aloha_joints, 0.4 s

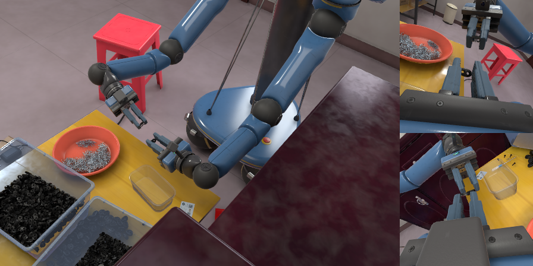R joints 3 45 59 75 -94 -55, 688 -30 678, 4 96 -27, 93 -13 -34, 15. L joints 4 49 43 81 -95 105, 694 39 652, -1 -99 -16, -97 -3 23, 22. Torso joints 258. Camera 1203 610 1522, -54 -42 -73, -68 73 9
[0.071, 0.856, 0.753, 1.413, -1.653, 1.826, 0.23, 0.049, 0.789, 1.038, 1.310, -1.645, -0.966, 0.16, 0.258]

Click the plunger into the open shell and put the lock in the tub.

[0.077, 0.847, 0.712, 1.584, -1.638, 1.836, 0.17, 0.014, 0.783, 1.028, 1.301, -1.602, -1.155, 0.10, 0.258]
